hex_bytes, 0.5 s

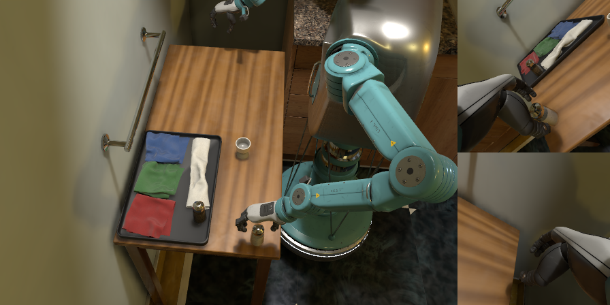R -27 985 1331, -13 99 6, -88 -14 45, 45, tips 15 16 124, 21 77 125, 4 77 125. L 84 1024 498, 0 100 0, 100 0 -10, 64, tips 15 -8 124, 21 -87 125, 4 -87 125. Base. Camera 1107, 0 81 59, 100 0 0

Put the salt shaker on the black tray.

8008008008008008008728008008008008008008008008007FF80493680080080061880281F8017FF81280080080E800800800800
